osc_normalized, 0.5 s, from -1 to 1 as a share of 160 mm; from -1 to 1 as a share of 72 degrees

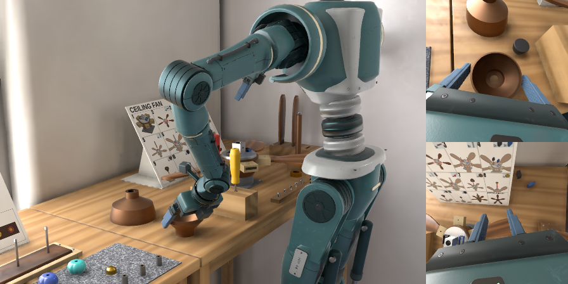R 517 -338 1048, 49 12 -86, 27 -96 2, 41. L 291 303 825, 66 -25 -71, -35 -94 0, 110. Base. Camera -552 1388 1358, 55 -80 -23, -82 -57 -1

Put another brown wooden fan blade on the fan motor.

[0.485, -0.279, -0.352, 0.036, -0.161, -0.142, 1.00, 0.204, -0.039, 0.373, 0.078, 0.015, 0.079, -1.00, 0.000, 0.000, 0.000]
